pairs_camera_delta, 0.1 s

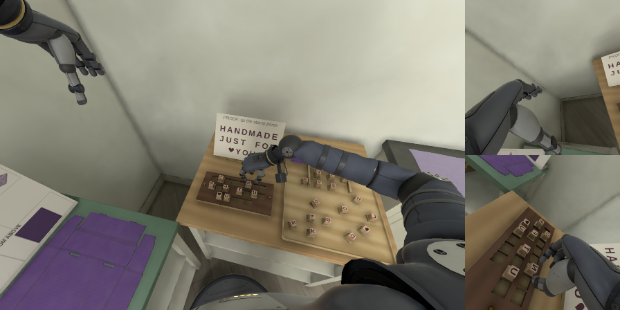R 72 93 696, 0 64 77, -98 -17 14, 16, tips 15 25 124, 15 68 125, 7 43 69, -10 41 60, -22 40 55. L -300 -151 375, 0 64 77, 21 75 -63, 96, tips 15 12 123, 21 -106 124, 4 -106 125, -13 -107 122, -28 -104 102. Base. Camera 665, 0 -64 -77

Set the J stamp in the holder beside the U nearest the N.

R: position x=+41 y=-10 z=-7 rotation rx=-0.1 ry=+0.0 rz=+0.0 grip=+1 thumb thumb_x=+0 thumb_y=-1 thumb_z=+0 index index_x=+0 index_y=+1 index_z=+0 middle middle_x=-1 middle_y=-1 middle_z=+4 ring ring_x=+0 ring_y=+1 ring_z=+4 little little_x=+1 little_y=-1 little_z=+2 | L: position x=+0 y=+0 z=+0 | base forward=+0 left=+0 turn_left=+0.0
